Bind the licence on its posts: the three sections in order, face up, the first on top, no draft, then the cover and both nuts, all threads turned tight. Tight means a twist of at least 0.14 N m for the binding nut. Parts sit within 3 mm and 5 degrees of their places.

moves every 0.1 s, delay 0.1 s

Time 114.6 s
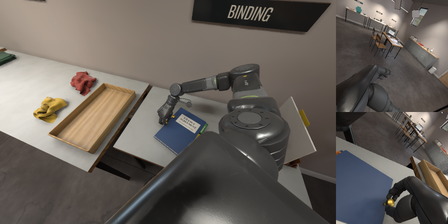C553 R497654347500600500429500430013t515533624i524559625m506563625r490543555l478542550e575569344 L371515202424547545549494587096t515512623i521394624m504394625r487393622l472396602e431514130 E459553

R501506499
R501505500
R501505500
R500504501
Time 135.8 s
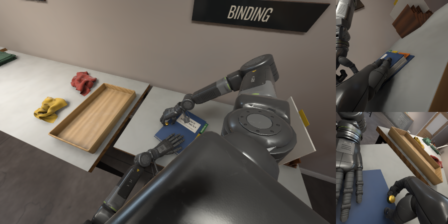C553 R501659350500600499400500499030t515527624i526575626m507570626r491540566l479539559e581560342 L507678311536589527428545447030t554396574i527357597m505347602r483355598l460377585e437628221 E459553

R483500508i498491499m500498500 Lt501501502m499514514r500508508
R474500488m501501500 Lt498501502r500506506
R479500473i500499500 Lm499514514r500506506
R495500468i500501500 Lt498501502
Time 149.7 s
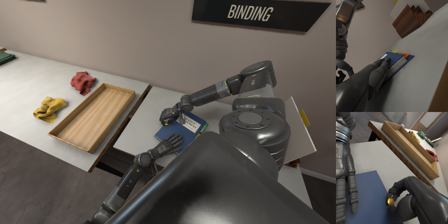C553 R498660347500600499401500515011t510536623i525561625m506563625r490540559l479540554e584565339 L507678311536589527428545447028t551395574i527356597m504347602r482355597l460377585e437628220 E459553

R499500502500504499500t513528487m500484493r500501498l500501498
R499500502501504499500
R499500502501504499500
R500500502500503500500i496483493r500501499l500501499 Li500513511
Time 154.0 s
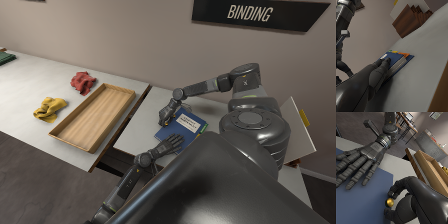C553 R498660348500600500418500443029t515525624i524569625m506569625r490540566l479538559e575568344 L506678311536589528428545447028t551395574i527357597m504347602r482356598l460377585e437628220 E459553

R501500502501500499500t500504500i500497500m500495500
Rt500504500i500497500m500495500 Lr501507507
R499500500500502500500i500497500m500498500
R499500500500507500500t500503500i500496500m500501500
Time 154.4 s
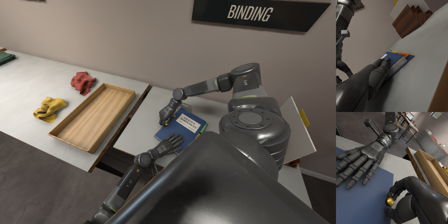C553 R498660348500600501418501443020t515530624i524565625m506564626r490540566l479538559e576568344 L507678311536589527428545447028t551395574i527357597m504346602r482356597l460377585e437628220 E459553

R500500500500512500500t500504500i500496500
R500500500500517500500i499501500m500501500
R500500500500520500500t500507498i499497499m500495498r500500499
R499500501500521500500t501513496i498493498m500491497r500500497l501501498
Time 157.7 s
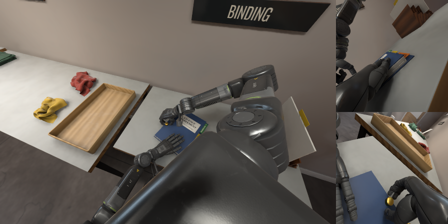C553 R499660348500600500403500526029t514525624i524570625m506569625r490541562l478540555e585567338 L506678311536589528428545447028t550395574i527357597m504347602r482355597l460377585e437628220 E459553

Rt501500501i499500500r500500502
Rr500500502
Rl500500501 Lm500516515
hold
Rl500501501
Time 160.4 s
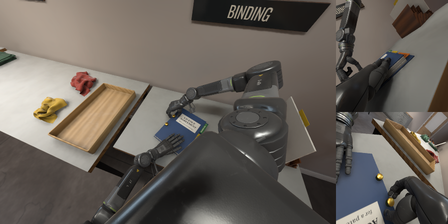C553 R511659363500600500400500500032t515523625i523570625m507571625r490541566l479539559e587562338 L506678311536589528428545447028t551395574i527357597m504347602r482355597l460377585e436628220 E459553

Lm500516515
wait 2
R503499504t500503500i500498500m500497500
R507499508500500501500t500506499i500499500m500498499
R507500517t501516496i499494499m500493498r500500498l500500498
R501500522t500503499i500499500m500499500r500499500l501500500
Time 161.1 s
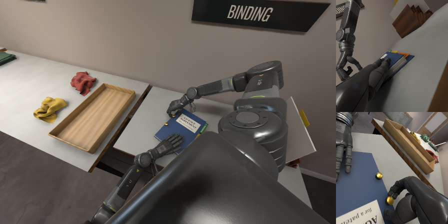C553 R512659365500600500400500500028t515527624i524571625m506568625r490541566l479539559e587563337 L506678311536589527428545447028t551395574i527357597m504346602r482355597l460377585e437628220 E459553

R488500513t501509497i499491498m500495499r500500499l500500499 Lr501506506
R476500494t502514495i499489497m499492497r500500497l501500498
R478500476t500494502i500500501m500502501r500500501l500500501
R491499468t499489504e504491499
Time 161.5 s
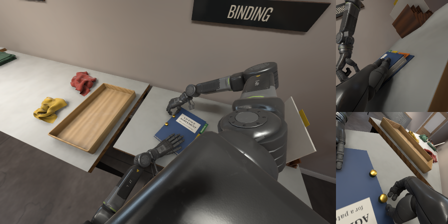C553 R507659367499600500400499500006t515540620i523562623m506561622r490541563l479539557e584564339 L506678311536589528428545447028t551395574i527357597m504347602r482355597l460377585e436628220 E459553

R512501467t503482505r500500502l500500502
R528503473t508482505m500502501r500500501 Li499511512
R529503487t514482505 Lm498517515
R520505501t524481506 Lt499500502r498506506
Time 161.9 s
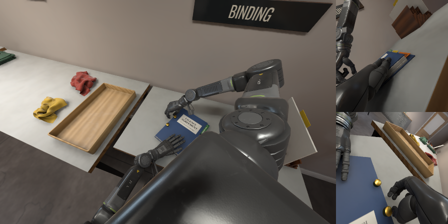C553 R512658359499600501400499500023t500530622i523567626m506568625r490540566l479539559e590560335 L507678310536589527428545448029t553395574i529356597m506347602r484355597l460377585e437628220 E459553

R504501522t512496501 Lt499500502i497513513m497517515
R500501529t502504499 Li498515513
R498501530t497507499m499494498
R495500526i500497499 Lt498501501i498514512
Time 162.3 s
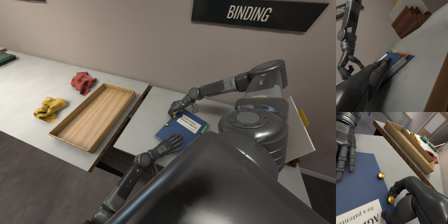C553 R514659365499600500400499500033t518522625i524571626m506568626r490540566l479539559e587562338 L507678310536589527428546448028t553395574i527357597m505347602r483356598l460377585e437628221 E459553

R484500509t498503500i500496499m500499500 Lt501502501i498511510m498516514r499506506
R474500492i500499499 Lt499501501
R478500476 Lt500501502
R491499469
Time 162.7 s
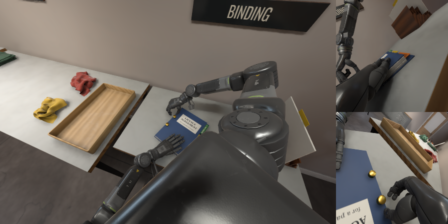C553 R507659367499600500400499500026t515526625i524567625m506567625r490540566l479539559e584564340 L507678310536589528427546448028t550395574i527357597m505347602r483356598l460377585e436628220 E459553

R511500469 Lm497516514r498506507
R524500475t512504500 Li497511511
R522500491t516510500
R512499513t505504500 Lr498505506
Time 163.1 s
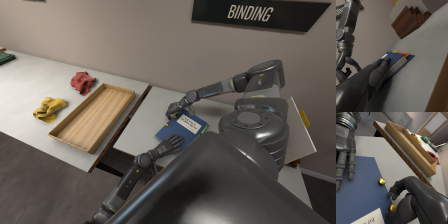C553 R512659357500600500400500500027t514525625i524567625m506567625r490540566l479539559e590560336 L507678310536589528427546449028t550394574i527357597m505347602r482355598l460377585e436628220 E459553

R503501524t500501500 Li498511511
R500501529 Lr499504505
R499501528t498499500 Lr499506506
R497500527t499499500m500498499 L493522497t501502502r499505505
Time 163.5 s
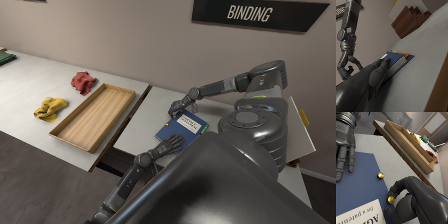C553 R514659365499600500400499500027t516527625i524571625m506568626r490540566l479539559e588562337 L507678310536589528427545448028t550394574i527356597m504347602r482355598l460377585e437628221 E459553

R497500517i500496500 Lr499506506
Ri500499501 Lm497516515r499504504
Rm500501500 Lt501501501r499504504
hold
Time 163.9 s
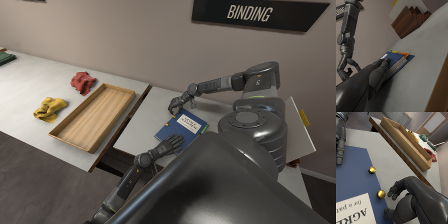C553 R513659371499600500400499500025t515526625i524567626m506567625r490540566l479539559e586563338 L507678310536589528427546449028t550395575i527357597m505347603r482356599l460377585e436628220 E459553

Lt500500501m497515514r499504503
R493500497i500500499e497497503 Lr499504503
R483501488500500499500 Lr499504503
R480501478 Lr499503501
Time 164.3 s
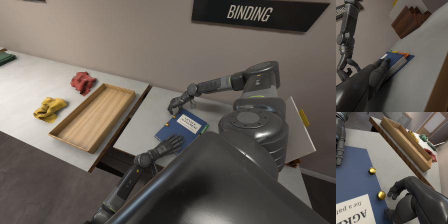C553 R510659369500600500400500500026t515526625i524567625m506568625r490540566l479539559e584563339 L507678310536589528427546449028t550394574i527357597m504347602r482356598l460377585e436628220 E459553

R487501469 Lt501501501i498510510r499502500
R503500469 Lm497515514r499501500
R518500471t507504500 Lt501502502m497515514r499503501
R523499486t509509499 Lt502502502r499500499
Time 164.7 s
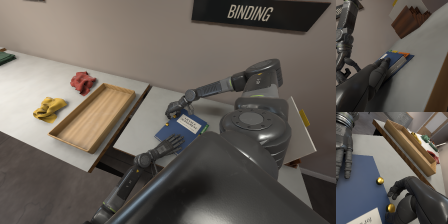C553 R510659357500600500400500500028t513524625i524567625m506568625r490540566l479539559e588561337 L507678310536589527427545448028t550394574i527356596m504346602r482355596l460377585e436628220 E459553

R518500506t502503499 Lm497515514
R507500520t500501500 Li497511511r499498497
R501501527t499499500 Lr500502503
R500500532m498494499 Lr501501502
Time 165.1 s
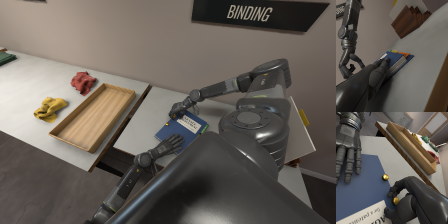C553 R515659362500600500400500500030t515527624i524567625m508576627r490540566l479539559e589560337 L507678311536589527427545448028t550394574i527356596m505346601r481354594l460377585e436628221 E459553

R499501529m498490498 Lr501500502
R492501521m499493498 Lt502502502i497512511m497516514r501501502
R479501503i498492499m500499499 Lt501502503r501501503
R474500484i499497500m501501500
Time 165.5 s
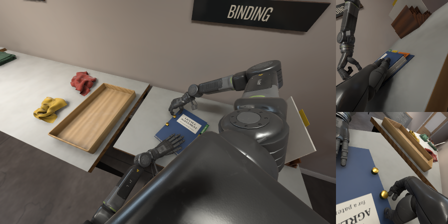C553 R511659368500600500400500500025t515526624i524567625m506565624r490540566l479539559e585563339 L506678310536589527427545448028t550394574i527356596m505346601r482354596l460377585e436628220 E459553

R483499471i500500501 Lm497516515r501502503
R501499469i500501500 Li497512512m497517515r501501501
R518500471t506505500 Lr501501502l500501500
R523499487t507509500 Lm496517515r501501501
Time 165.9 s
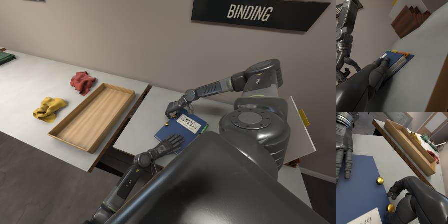C553 R511659357500600500400500500028t514524624i523567625m507567625r490540566l479539559e588561337 L507678310536589527427545448028t550394574i527356596m505346601r482354596l460377585e436628220 E459553

R518500506t502503500
R506500520t500501500 Li497513512m496517516r501502503
R502501527t499499500m499499500 Lr501502501l500500501
R500500532m498495499e491502507 Lr501503502
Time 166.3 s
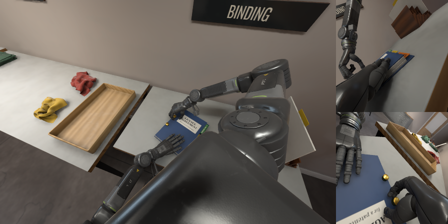C553 R515659362500600500400500500029t516527624i523567625m508575627r490540566l479539559e589561337 L507678311536589527427545448028t550395574i527356597m504346602r483354597l460377585e436628221 E459553

R499501530m498490498 Lm497517515r500501501
R491500522i499494499m499493498 Lr500502502
R479501502i499492499m500499500 Lt501501502r500503503
R474500483i500498500
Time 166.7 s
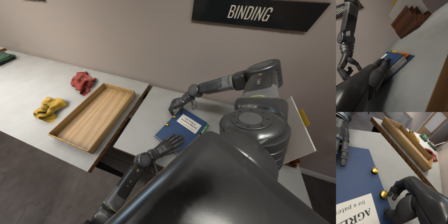C553 R511659368500600500400500500025t515526624i524567625m506565625r490540566l479539559e585562339 L507678310536589527427545448028t550395575i527357597m504347602r483355597l460377585e436628220 E459553

R483500470 Lr500503503
R502499470i500501500m500501500 Lr500502502
R518500472t507505500 Lt501502502
R523499488t506509499 Ll500500499
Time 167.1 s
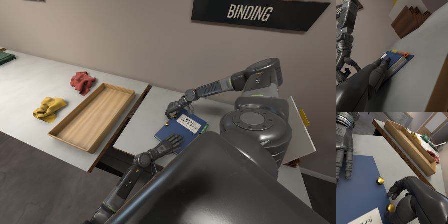C553 R511659358500600500400500500028t514524625i524567625m506567625r490540566l479539559e588560337 L507678310536589527427545448028t551394575i527357597m504347602r483355597l460377585e436628220 E459553

R517500506t501503499 Lt502503502
R506500520t500501500 Lt503503502i498512512
R502501527t499499500 Lt503502502
R500500532 Ll500500501
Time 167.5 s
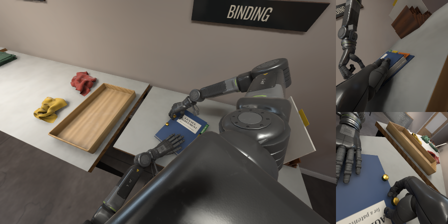C553 R515659362500600500400500500029t516527624i524568625m507575627r490540566l479539559e589560337 L507678311536589527427545448029t550395574i527356597m505347602r483355596l460377584e436628221 E459553

R499501529m499490497 Lt502501502r499502503
R492501521m500493498 Lt501501501
R479501502i499492499m500499500
R474500484i500497500e489499508 Lm496517516r499503504
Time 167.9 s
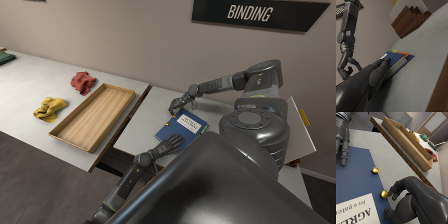C553 R511659368500600500400500500025t515527624i524567625m506565625r490540566l479539559e585562339 L506678310536589527427545448028t550394574i527356596m504347602r482355597l460377585e436628220 E459553

R483499471i500499500m500502501
R501499469i500501500 Lt501501502
R518500471t507505500 Li497513513
R523499487t508509499 Lr500504504
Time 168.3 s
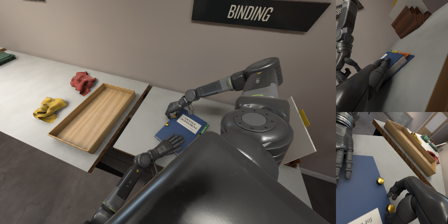C553 R511659357500600500400500500027t514524624i524567625m506567625r490540566l479539559e587560338 L507678310536589527427545448028t550394574i527356597m504346602r482355597l460377585e436628220 E459553

R518500507t502503500 Lm497517515r500504504
R507500520t500501500 Lt500501502r500503503
R501501527t499499500 Lt501502502r500504504
R500500532t499499500
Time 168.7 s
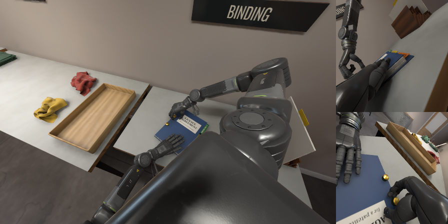C553 R515659362500600500400500500029t516527624i524567625m508576628r490540566l479539559e589560337 L507678311536589527427545448028t550394574i526356597m504346602r482355597l460377585e436628221 E459553

R499501530m498490497 Lt502502502i498513512
R499500525m499493498 Lt503502502
Ri499492499m500499499
R498500504i500498500m501501500 Lt502502502i498513511
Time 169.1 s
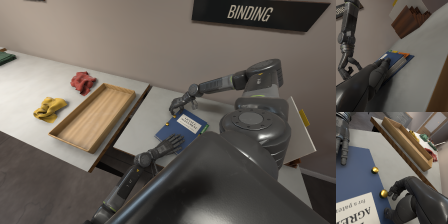C553 R514659370500600500400500500025t515526624i524567625m506565625r490540566l479539559e586561338 L507678310536589527427545448028t550395574i526357597m504347602r482355597l460377585e436628220 E459553

Lr500503504
Ri500501500
R496500500 Lt501501501i498514512
R485500493 Lm498517515
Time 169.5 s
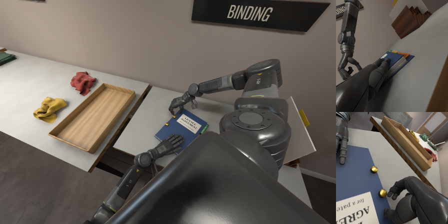C553 R514659370500600500400500500026t515526624i524567625m507567625r490540566l479539559e586562339 L507678310536589527427545448028t550395574i527357597m504347602r482355597l460377585e436628220 E459553

R474500485 Li498514513
R477500474500499500500
R491500469 Lr500503503
R511500469 Li498514513m497516515
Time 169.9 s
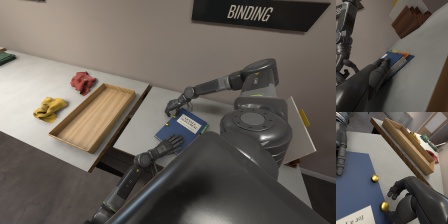C553 R508659362501600501400501500034t507518625i524567625m507567625r490540566l479539559e585561339 L507678310536589527427545448028t550395574i527357597m505347602r483355597l460377585e436628220 E459553

R522499477t509509500 Lr500503503
R523499497 Lr500503504
R512500514t501502500
R503500524 Lr500504504
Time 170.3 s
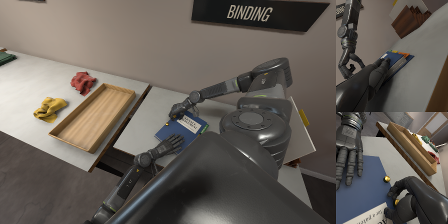C553 R515659358500600500400500499026t516527625i524567625m507569625r490540566l479539559e589559336 L506678311536589527427545448028t550394574i527357596m504346602r482354597l460377585e436628221 E459553

R500500529t499499500 Li498514514m497517515r500503503
R499501531m498493499e491501507
R496501527m498491498 Lr500504504
R485500513i498493499m499497499 Li498514513
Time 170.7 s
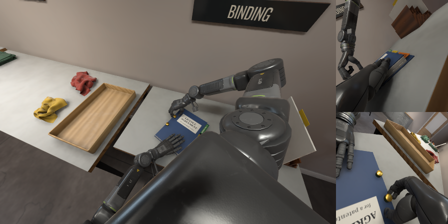C553 R514659368500600500400500499028t515526624i524571626m506567625r490540566l479539559e586560339 L507678310536589527427545448028t550395574i527356597m504347602r483355597l460377585e436628221 E459553

R475500493i499495499m499500500 Li498513513
R478500475i500499500m500501501
R491500469
R510500469m501501500 Li498512512
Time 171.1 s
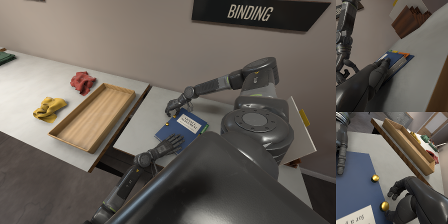C553 R508659362501600501400501500033t507519625i524567625m506567626r490540566l479539559e584560339 L507678310536589527427545448028t550395574i527356597m504347602r483355597l460377585e436628220 E459553

R521499477t509509500 Li498513512
R522499498t504506499
R512500514t501502500 Lr500504505
R503501524
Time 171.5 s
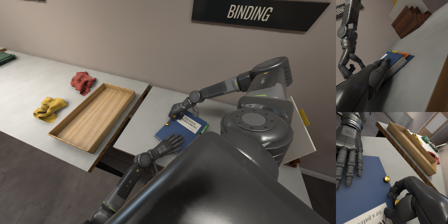C553 R515659358500600500400500499026t516527624i524567625m507570626r490540566l479539559e589559337 L506678311536589527427545448028t550394574i527356597m504347602r482355597l460377585e436628221 E459553

R500500528t499499500 Li498514512
R499500530m498492498
R496500526m498491498 Lr500504504
R486501512i498493499m499497499
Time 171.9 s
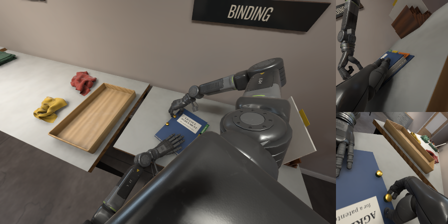C553 R514659368500600500400500499027t515527624i525571626m506567625r490540566l479539559e586561338 L507678311536589527427545448028t550395574i527357597m504347602r482355597l460377585e436628221 E459553

R475501493i499495499m500501500e487500509 Li498514513
R477500476i500499500 Li498515513
R490499469
R510500469i500501500 Li498515514
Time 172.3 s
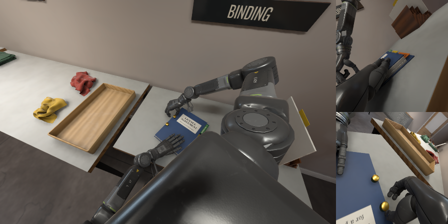C553 R508659362500600501400500500033t506519624i524567625m506567625r490540566l479539559e584560340 L507678310536589527427545448028t550395574i527357597m504347602r482355597l460377585e436628220 E459553

R522499476t510509500
R522499497
R513500513t501501500 Li498514513
R503501524
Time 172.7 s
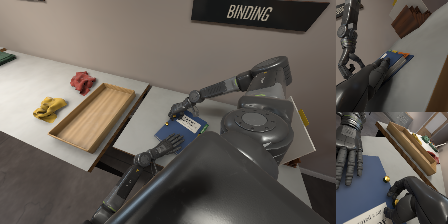C553 R515659358500600500400500499026t516527624i524567625m507570625r490540566l479539559e589559337 L506678311536589527427545448028t550395574i527357597m504347602r482355597l460377585e436628221 E459553

R500500529
R499500531m499492499
R496500526m500491498
R485501512i498493499m500497500 Lm497516514
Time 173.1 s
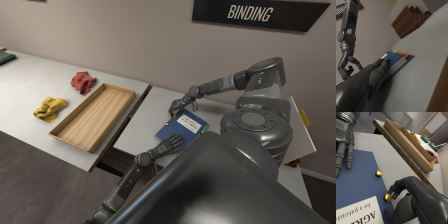C553 R514659368500600500400500499027t516526624i524571626m506567625r490540566l479539559e586561339 L507678310536589527427545448028t550395574i527357597m504347602r482355597l460377585e436628221 E459553

R475501492i499494499m500500499
R477500476i500499500m500502500e495496504
R491499468e503493499 Lr500504505
R510499470e515490491
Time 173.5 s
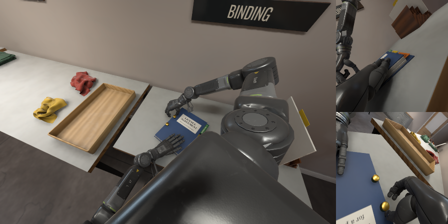C553 R508659362500600501400500500034t507518625i524566625m506567625r490540566l479539559e584560340 L507678310536589527427545448028t550395574i527357597m504347602r482355597l460377585e436628220 E459553

R522500477t509509499
R522500498 Lr499504504
R512500513t501501500
R503500524t499500500 Li498513513
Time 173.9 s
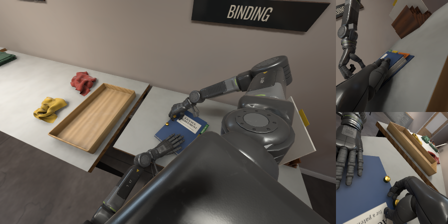C553 R515659358500600500400500499026t516527624i524567625m507569625r490540566l479539559e589558337 L506678311536589527427545448028t549394574i526357597m504347602r482355597l460377585e436628221 E459553

R500500529m499498500 Lr500504504
R499501531t499500500m498492499
R496501527m499491498 Li499513513
R485501512i498493499m500497499 Lm498516515
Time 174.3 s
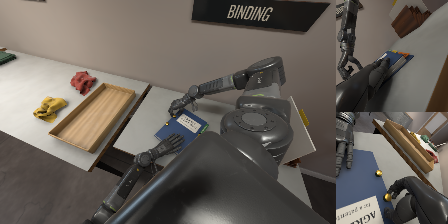C553 R514659368500600500400500499027t515526624i524571626m506567625r490540566l479539559e586560339 L507678310536589527427545448028t549394574i527356597m504347602r482355597l460377585e436628221 E459553

R475500493i499494499 Li499512512
R478499475i500499499m500501500
R491499468e503492499 Li499513512r500505505
R510500469t504503500i500501500
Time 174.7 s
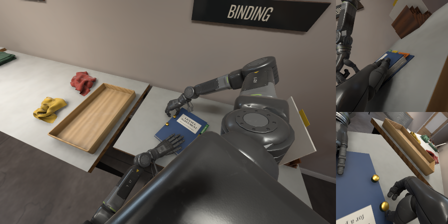C553 R508659362501600501400501500033t507519624i524566625m506567625r490540566l479539559e584560340 L507678310536589527427545448028t550394574i527356597m504347602r482355597l460377585e436628220 E459553

R521499477t510509500i500501501 Li499512512
R522500498t504505500 L494523496i498513512
R512500514t501501500 Lr500505506
R504501523t499500500
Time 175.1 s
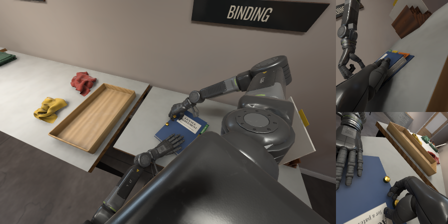C553 R515659358500600500400500499026t516527625i524567626m507569626r490540566l479539559e588558337 L506678311536589527428545448028t550394574i527356597m504347602r482355597l460377585e436628221 E459553

R500500528t499499500
R493500526 Li499514513
R487500517m499491498
R488501501500494500500i499495499 Lt501501502
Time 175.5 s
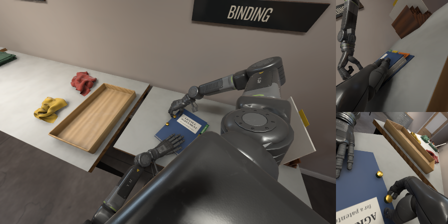C553 R513659366500600500400500499027t515526625i524569626m506567625r490540566l479539559e585560339 L507678311536589527427545448028t550394574i527356597m504347602r482355597l460377585e436628221 E459553

R494501489500487500500m500499500
R498501488500483500500m500501501 Lm497516515
R498500494500482500500
R498500500500482500500m500501500 Lt501502502
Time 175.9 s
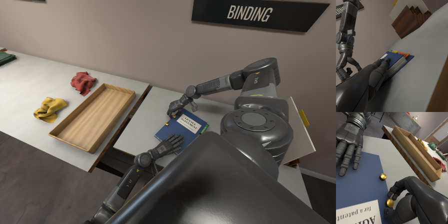C553 R511660363500600500402500479026t515526625i524567626m506567626r490540566l479539559e583562340 L507678311536589527428545448028t550394574i527356597m504347602r482355597l460377585e436628221 E459553

R499500501500482500500e489502507
R499500501500482500500
R498499501500482500500
R499500501500482499500 Lt501501502
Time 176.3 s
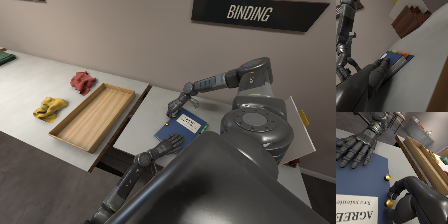C553 R511660363499600500410500456026t515526625i524567626m506567625r490540566l479539559e580563343 L507678310536589527428546448028t550395574i527357597m504347602r482355597l460377585e436628220 E459553

R499500501500484499500
R499500501500489499500 Lt501501501i498514512
hold
hold
